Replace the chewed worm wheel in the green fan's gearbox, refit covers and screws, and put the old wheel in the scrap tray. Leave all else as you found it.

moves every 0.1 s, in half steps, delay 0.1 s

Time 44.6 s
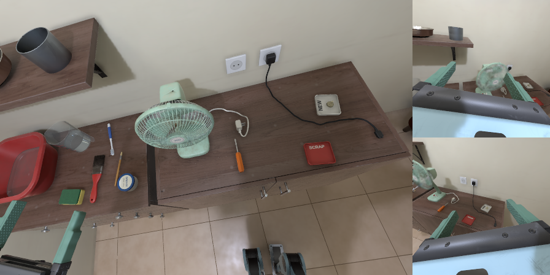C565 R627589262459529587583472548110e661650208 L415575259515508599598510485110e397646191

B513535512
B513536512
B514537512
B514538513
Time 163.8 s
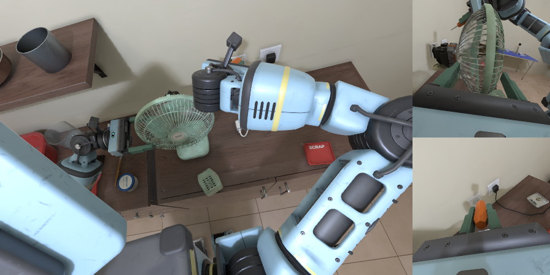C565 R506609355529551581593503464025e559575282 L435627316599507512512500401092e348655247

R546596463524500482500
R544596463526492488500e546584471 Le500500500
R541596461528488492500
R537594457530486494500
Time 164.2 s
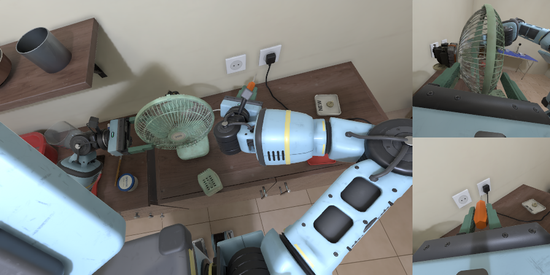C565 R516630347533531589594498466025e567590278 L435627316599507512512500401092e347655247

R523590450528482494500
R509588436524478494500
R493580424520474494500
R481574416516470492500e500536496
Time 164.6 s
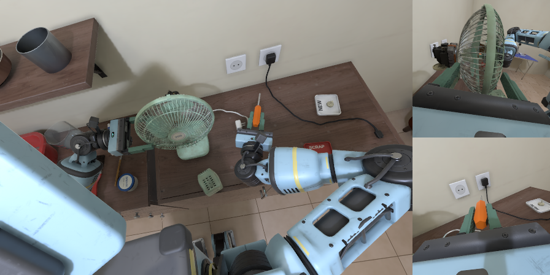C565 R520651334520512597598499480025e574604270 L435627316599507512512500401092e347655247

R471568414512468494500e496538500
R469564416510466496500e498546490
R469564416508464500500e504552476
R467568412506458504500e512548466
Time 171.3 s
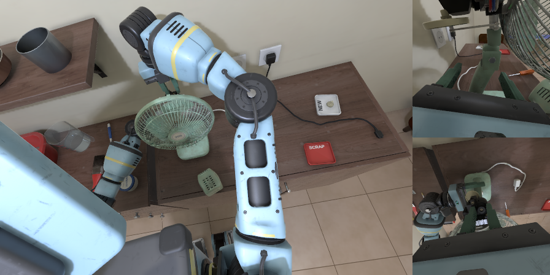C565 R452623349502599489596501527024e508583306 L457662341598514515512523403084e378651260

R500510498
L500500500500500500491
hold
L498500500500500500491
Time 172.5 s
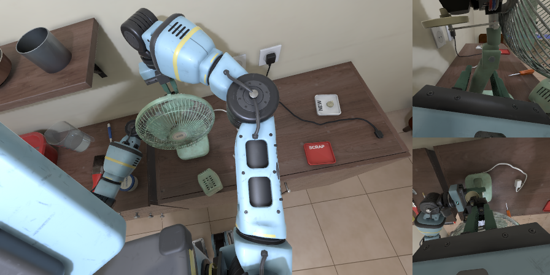C565 R451623349500599490596502526014e508584306 L457662341598514515512523403042e378651260

L500500500500500500493
L500502500500500500493
L500502500500500500493
L502502498
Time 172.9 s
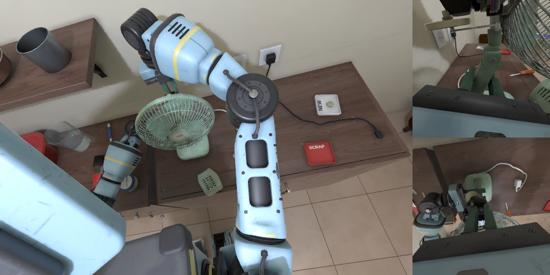C565 R451623349501599490596502526014e508584306 L457662341598514515512523403029e378651260

L502502498498500500493
hold
hold
R502510498
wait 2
R502510496502502498500
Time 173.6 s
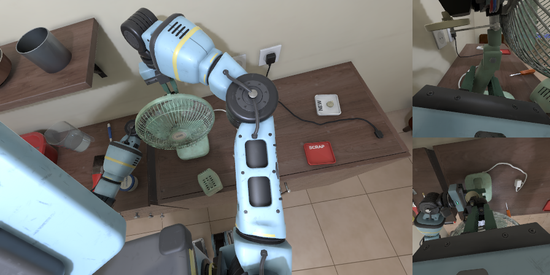C565 R451623349501599489596502526014e508584306 L457661341598514515512524404027e378651260

R504508494504504498500
R504508490508506500500
R506506488510508500500
R506506486508508500500
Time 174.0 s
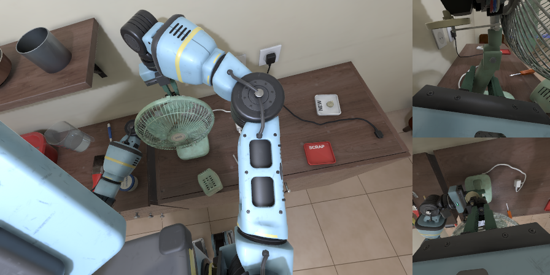C565 R452623348500600494597501522014e511583306 L457661341598514515512524404027e378651260

R506506486508510500500
R506508486508510500500
R504508488508508502500
R504508490506506500500
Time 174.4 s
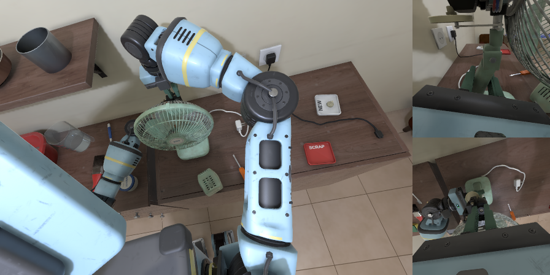C565 R453622346499600503599500515014e517582305 L457661341598514515512524404027e378651260

R502510492504504500500
hold
R500510498498498500500
R500512498496498498500
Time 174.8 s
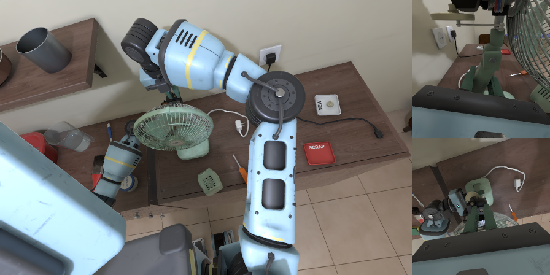C565 R453622345499600505599501513014e519582304 L457661341598514515512524404027e378651260

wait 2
R500506498
R500502498
R500498498
R500494498
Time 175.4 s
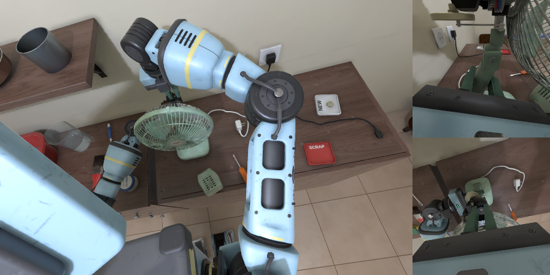C565 R453622345499600504599500513014e518582304 L457661341598514515512524404027e378651260

R500492498
R500488498
R500486498
R500494500
R500496500
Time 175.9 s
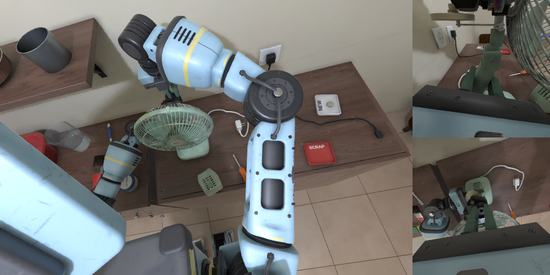C565 R453620345500600503599500514014e517582304 L457661341598514515512524404027e378651260

R502494500
R502492500
R500490500
R500486498e500488496
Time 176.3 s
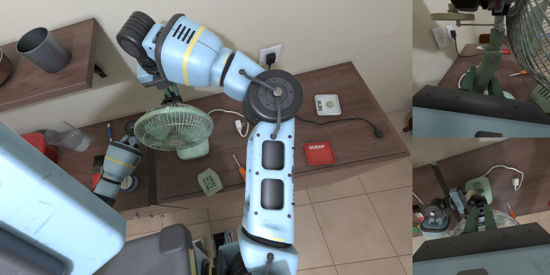C565 R453618345500600503599500514014e517581304 L457661341598514516512524404027e378651260

R500482498e498484496
R500488500
hold
hold
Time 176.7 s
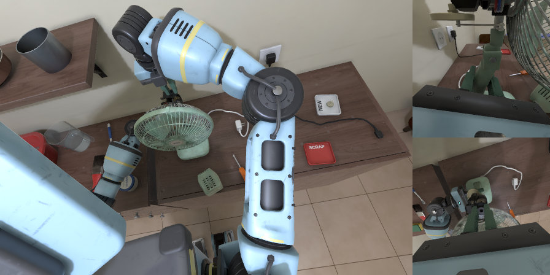C565 R453615345500600503599500514014e517579304 L457661341598514516512524404027e378651260

hold
R532488508500520500500 L502502498496502500540
R566478515500544500500 L502502498496502500540
R590484521498570500500 L502502498496500500540
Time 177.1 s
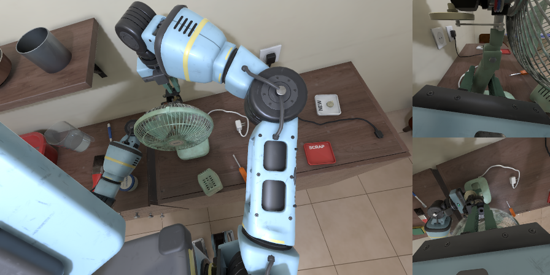C565 R458613346500600503600500503014e518578303 L457662341598514515511524404037e378651260

R600496523496590500500e558496481 L494498498498500500540
R602506519496600498500 L466496496500500500540
R598512509498602498500 L436490491500500500537
R594528491498602498500 L420492483
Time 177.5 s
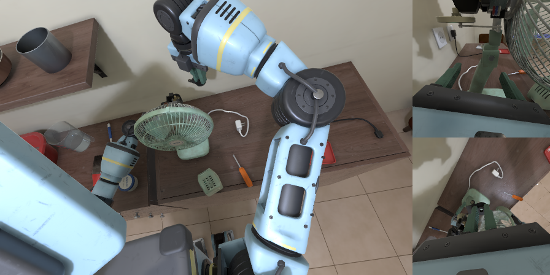C565 R479613350501600500579499439014e531578300 L453661340598514515511523403094e376651259

R592542473498602500500e586520465 L418488479
R585558451498598502500e593526453 L418488473e440518469
R575568433498592502500e597534445 L418482469
R569576425496590502500e591542439 L425474459496500498500
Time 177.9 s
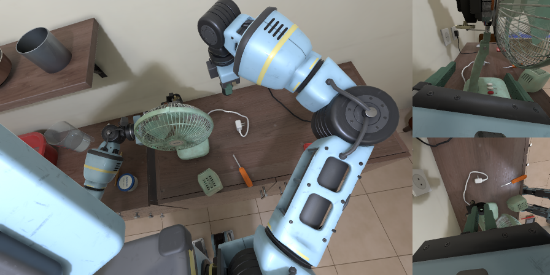C565 R499624342500600498516498401014e549583292 L434659335598514515512523403110e363655253

R567570425498590504500e587540429 L437450457494500494500
R567576425498588504500e581542421 L457442451490500494500
R567576425498588502500 L475428448488498492500
R567574425498590502500 L483420450486498492500
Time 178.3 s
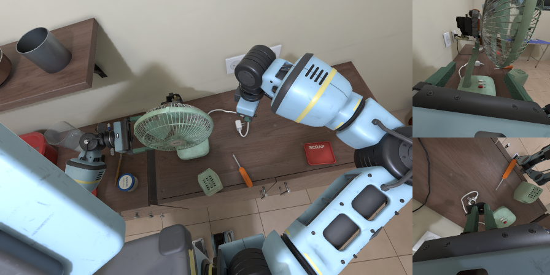C565 R514640326496600498450496413014e569592276 L422647325598512515513517402110e349657245

R563576427498592502500 L485424450486498492500
R559570433500596502500 L485420450488500492500
R555566437502600502500 L487428452488500492500
R553564439504602502500e529528402 L492456472492500494500
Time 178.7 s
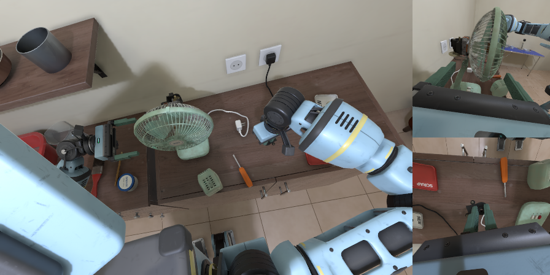C565 R527656310494600502406495468014e582601256 L419630314598508516515506401110e340656240

R553566439502602502500e521528402 L498486492
R553566439502602502500e519524402
R553564441504598502500e511516408
R543568451502580502500e505510432
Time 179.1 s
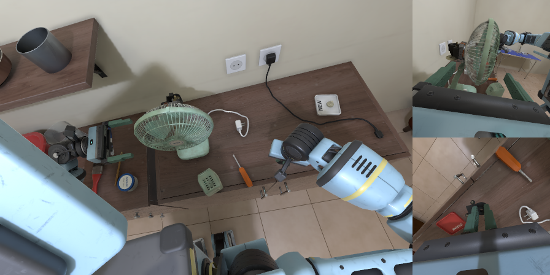C565 R539671297496600508410493543014e587606234 L418626312599507516516503401110e337655239

R530570466502558502500e501504460
R516574482500530500500e502502494
R506568494e500500518
R500540500 L500500500
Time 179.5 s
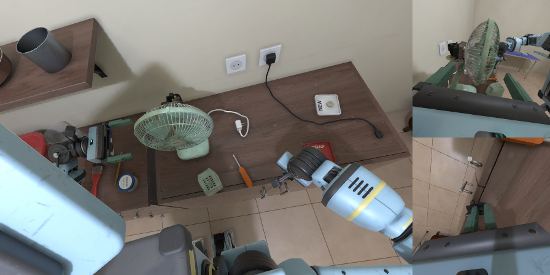C565 R545687291498599510431491572014e588608225 L418626312599507516515503401110e337655239

hold
R500500500
hold
R500502498
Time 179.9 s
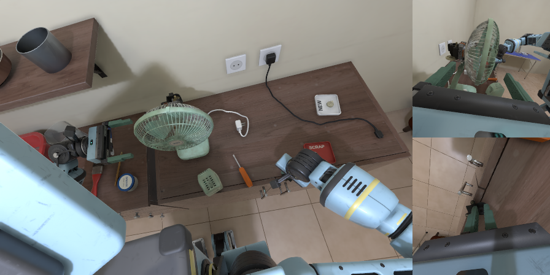C565 R545690291498599510431491572014e588608227 L418626312599507516515503401110e337655239

R500508494
R502516490
R502518494
R502516498
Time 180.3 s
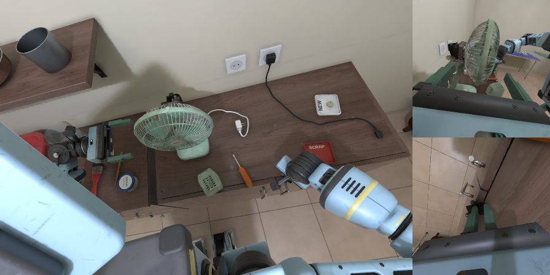C565 R545693289498599510431492572014e588607227 L418626312599507516515503401110e337655239

R500516500
R500514500
R500508500
hold
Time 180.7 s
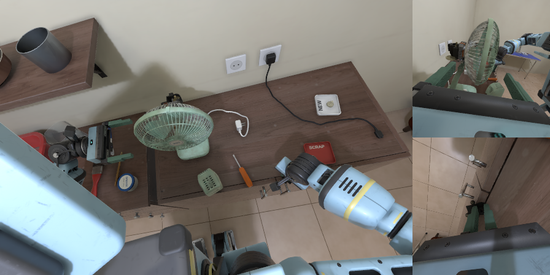C565 R545695289498599510431491572014e588607228 L418626312599507516515503401110e337655239

hold
R500504500500502500510 L524502508500502500500
R500496500500502500507 L546504513498504500500
R500466502 L548502511
R496432506500494500500 L538502507
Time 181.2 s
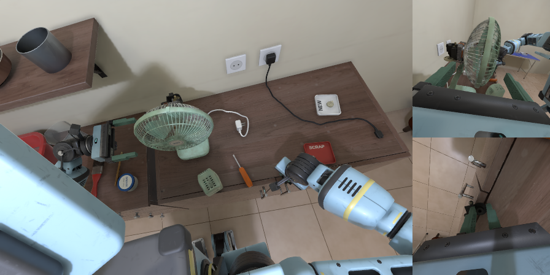C565 R545695289498599510431492572021e588607228 L423627313599507514514503401110e340655241

R482412516500470500500 L532502504
R466408532498440498500 L532502504
R453408549498418498500 L534504506
R443410559496404498500 L532504506
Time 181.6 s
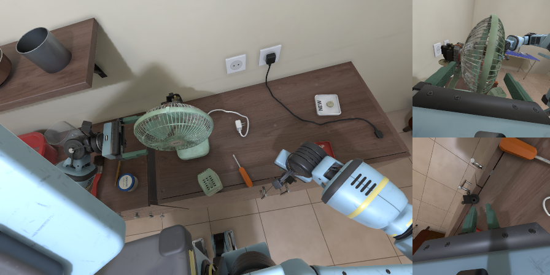C565 R541677293497600509416492554021e588606228 L431627314599507514514502401110e345655244

R441410561496398498500 L518502504
R441410561496398498500
R439414563498398498500
R439420567498398498500e461470609
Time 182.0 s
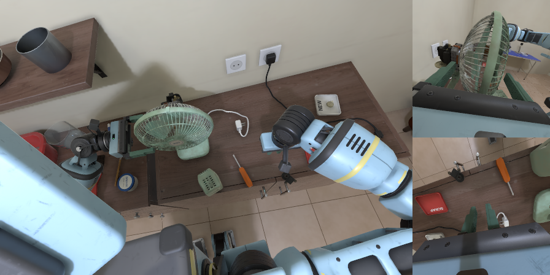C565 R529657306494600503402494483021e584603248 L436628315599507514514502401110e347655246

R439424571498398498500e451462603
R439426573500398498500e443456597
R437432575502398498500
R437434579502398498500
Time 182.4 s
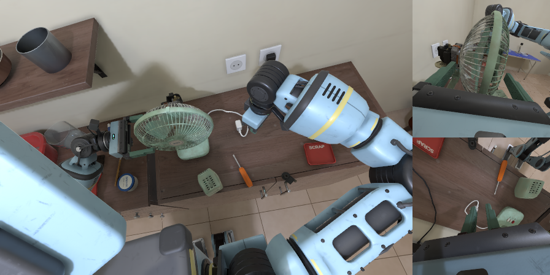C565 R515640321495600497442495418021e574595271 L436628315599507514514502401110e347655246

R435436581502398496500
R433440579504396496500
R427446571504396498500e413464561
R423454557502398498500e411464549
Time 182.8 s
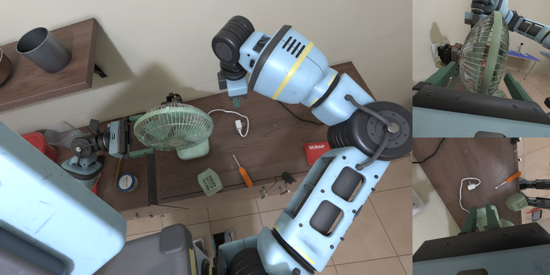C565 R501625338499600497517497401021e555587289 L435628315599507514514502401110e347655246

R419464539504398500500
R414478523504398500500
R408490509504398500500
R402494497504400502500e436492523
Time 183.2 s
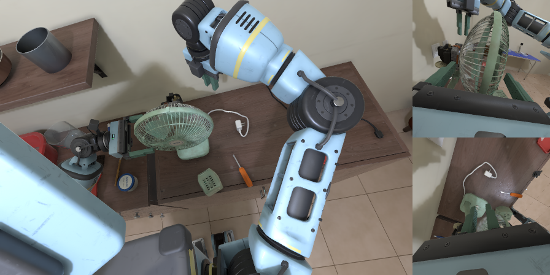C565 R482617348502600499581498442021e537582299 L435628315599507514514502401110e347655246

R404498493502408502500e438490517
R410502491502422502500
R424512491502454502500
R444520493
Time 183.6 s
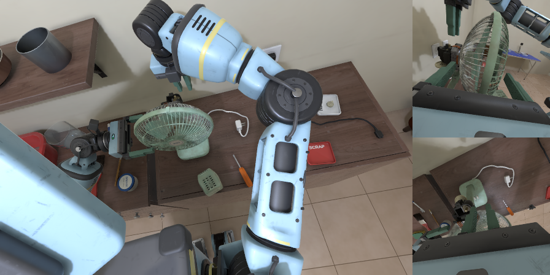C565 R461616346500600502600500507021e523580303 L435627315599507514514503401110e347655246

R470512496500498500500
hold
hold
hold
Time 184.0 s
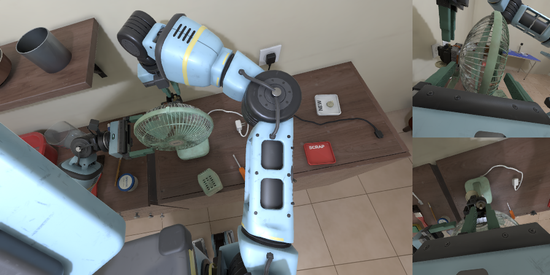C565 R453619345500600502599500514021e517582304 L435628315599507514514502401110e347655246

hold
hold
R498508498500500500493
R496518498
R498520500
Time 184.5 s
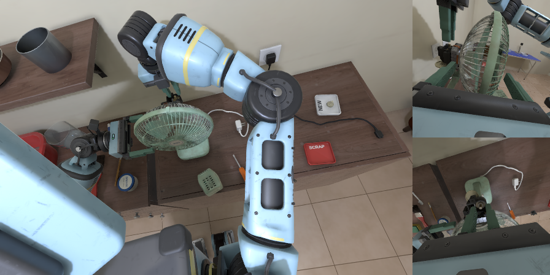C565 R453619345500600503599500514020e517582304 L435628315599507514514502401110e347655246

R500516500
R500510500
hold
hold
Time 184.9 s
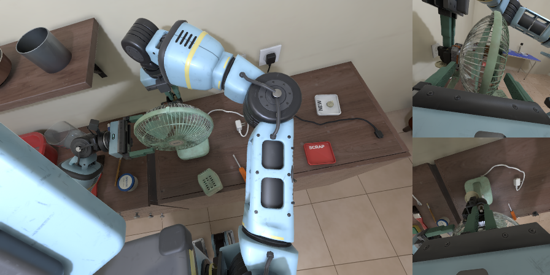C565 R453623345500600502599500514014e517584305 L435628315599507514514502401110e347655246

R500500500500500500495
hold
R500500500500500500497
hold
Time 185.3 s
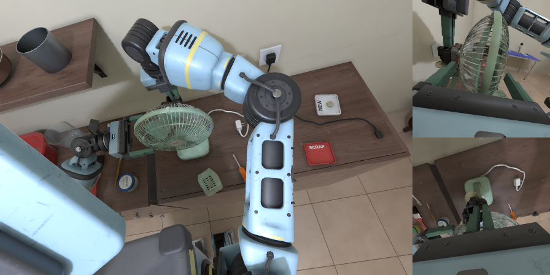C565 R453623345500600502599500514006e517584305 L435628315599507514514502401110e347655246

hold
hold
R500496500500500500497
R500492500500500500504
R500490500
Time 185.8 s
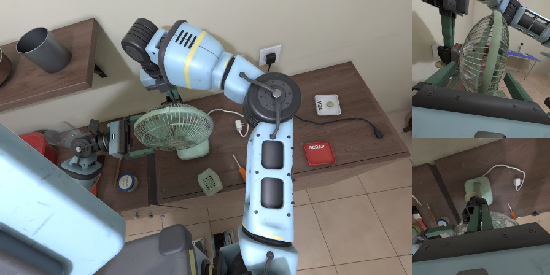C565 R453622345500600502599500514005e517584305 L435628315599507514514502401110e347655246

R500492500
R500490500
R500488500
R500488498
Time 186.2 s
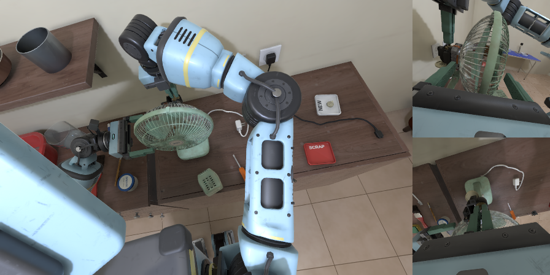C565 R453620345500600502599500514005e517583305 L435628315599507514514502401110e347655246

R500486498
R500482500
R500480500
hold
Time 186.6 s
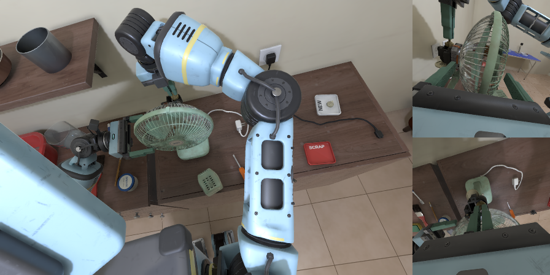C565 R453617345500600502599500514005e516581304 L435628315599507514514502401110e347655246

hold
hold
R500500500
R504496502
R524484506500502500500e516486494
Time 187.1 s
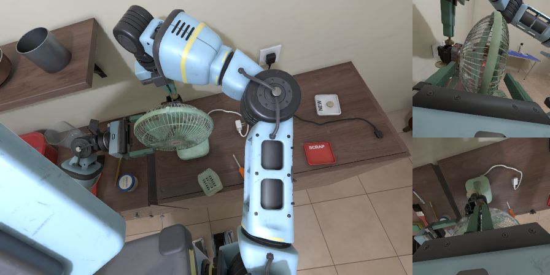C565 R453616345500600502599500514005e516581304 L435628315599507514514502401110e347655246

R552474511500504500500
R584480521500508502500
R608494527500510500500
R620506524498512500500e578508479
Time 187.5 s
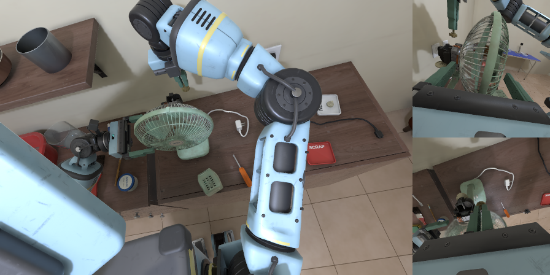C565 R467612348499600503600501509005e523579302 L435627315599507514514502401110e347655246

R620514516498512500500
R616524500500510498500
R614538488500508498500
R608548477500508500500
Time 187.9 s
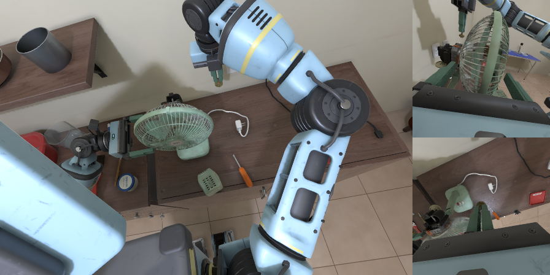C565 R493616350500600502600500501005e541583297 L435628315599507514514502401110e347655246

R604556467498508500500e587532445
R599558461498506500500e583530437
R597560461498506500500
R597560461500508500500
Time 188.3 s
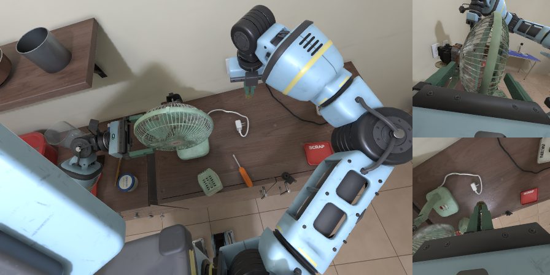C565 R516628343500600502600501496005e560590285 L435627315599507514514502401110e347655246

R599562461500508500500
R599560461500506500500
R597560461498506500500
R595560459498508500500
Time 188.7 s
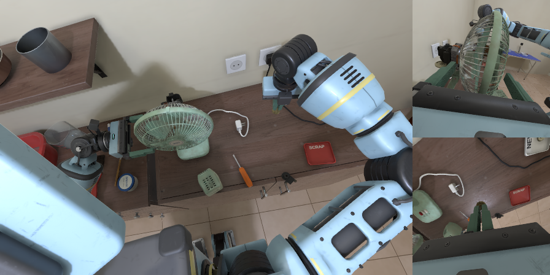C565 R538642334500600502600501490005e574597270 L435628315599507514514502401110e347655246

R593562455500508500500 L500500500
R589562453500510498500
R585562453498510498500
R579562451498510500500e521512436
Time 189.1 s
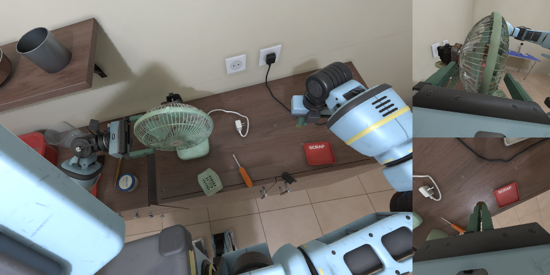C565 R558656325500600501599500483005e583601254 L436628315599507514514502401110e347655246

R577562449500512500500e519512436
R575564449500512500500e513512440 Le498502502
R571566451500512500500
R550572465500508500500
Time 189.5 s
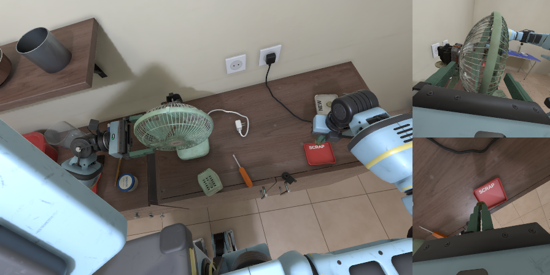C565 R575670314500600500597500475005e586604240 L435627315599507514514503401110e347656246

R528576482
R512568494
R502558498
R498540500
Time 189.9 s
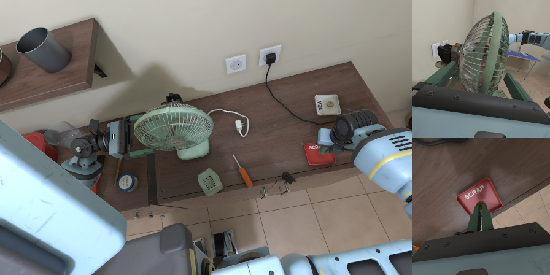C565 R581686310500600500596500472005e587604238 L435628315599507514514502401110e347656246

R500524500500502500500
R500510500
R500510500
hold
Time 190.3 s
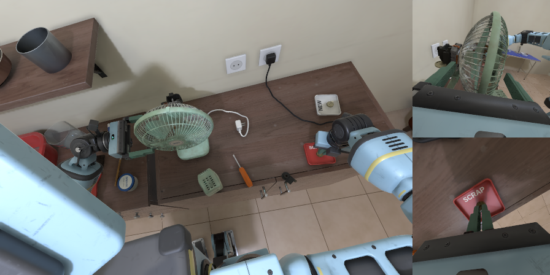C565 R581689310500600501596500471005e586604240 L435628315599507514514502401110e347656246

hold
R500510500500498500519
hold
hold
hold
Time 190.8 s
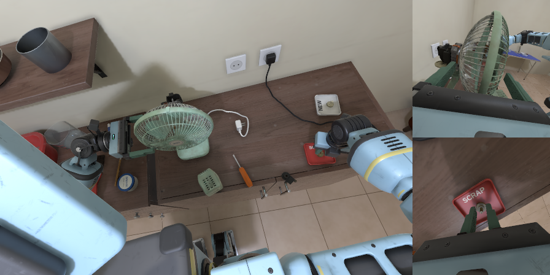C565 R581690310500600500596500472024e586604240 L436628315599507514514502401110e347656246

R500486500
R500466500
R500452500
R500448500
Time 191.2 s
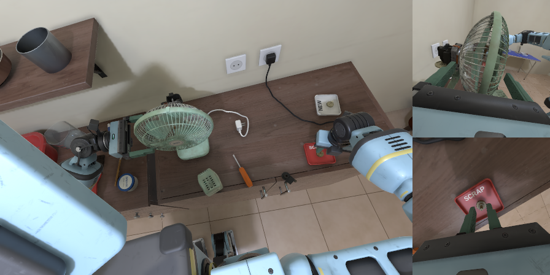C565 R581686310500600500596500472024e587604239 L435628315599507514514502401110e347656246

R500460500
Re502506496
R500498500
hold
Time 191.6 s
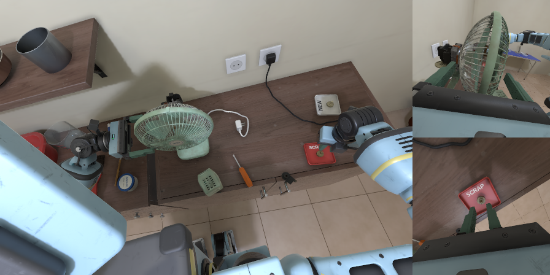C565 R581679310500600501596500472024e587604236 L435628315599507514514502401110e347656246

hold
L498500500
L496500500 B500498500
L492500498 B500496500
L492500498 B499495500
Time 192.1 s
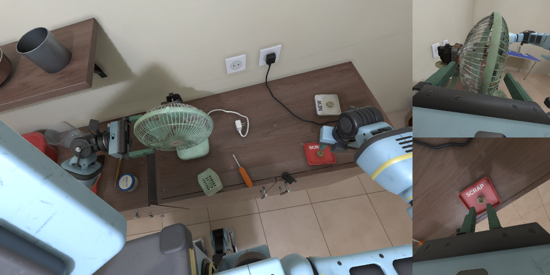C565 R581679310500600500596500472024e587604236 L435628315599507514514502401110e347656246

L490500498 B499493500
L484500496 B499491500
L480502498 B499490500
L478502498 B499489500
